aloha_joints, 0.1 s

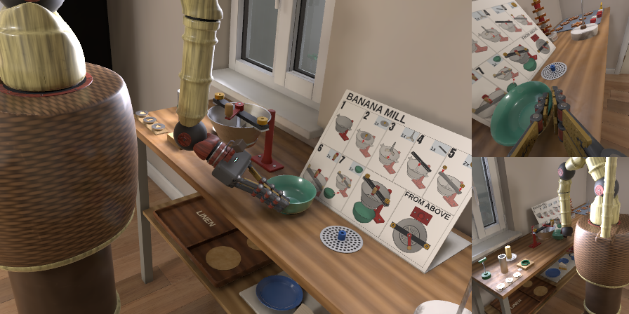R joints 21 31 83 72 -142 64 22, 437 -320 53, 42 -76 -50, -91 -32 -27, 5. Torso joints 413. Base. Camera -289 -885 665, 62 62 -48, 73 -69 5
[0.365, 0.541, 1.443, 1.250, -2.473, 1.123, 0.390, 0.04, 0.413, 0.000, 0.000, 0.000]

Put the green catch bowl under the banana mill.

[0.340, 0.487, 1.449, 1.301, -2.452, 1.125, 0.396, 0.00, 0.413, 0.000, 0.000, 0.000]
